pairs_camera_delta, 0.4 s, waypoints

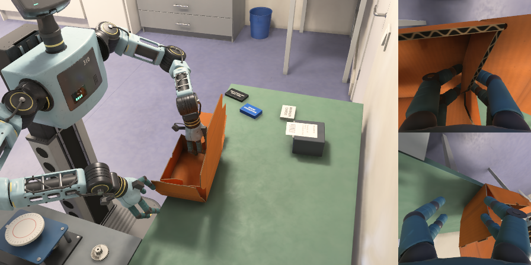R -155 212 1094, 50 41 76, -23 -79 57, 67, tips 19 -42 131, 19 42 131, -19 39 132, -19 -42 131. L 7 73 1363, 22 78 59, 36 -63 69, 0, tips 18 4 130, 19 -10 131, -19 -1 128, -19 14 130. Base. Camera 1770, -7 -75 -65

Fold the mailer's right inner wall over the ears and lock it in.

R: position x=+48 y=-52 z=+26 rotation rx=+4.7 ry=+4.0 rz=+15.2 index index_x=+0 index_y=+0 index_z=+0 middle middle_x=+0 middle_y=+3 middle_z=+0 ring ring_x=+0 ring_y=+0 ring_z=+0 | L: position x=-1 y=+2 z=+2 rotation rx=-0.1 ry=+0.5 rz=-0.3 thumb thumb_x=+0 thumb_y=-10 thumb_z=-4 index index_x=+0 index_y=+17 index_z=-7 middle middle_x=+0 middle_y=+8 middle_z=-5 ring ring_x=+0 ring_y=-14 ring_z=-6 | base forward=+0 left=+0 turn_left=+0.0
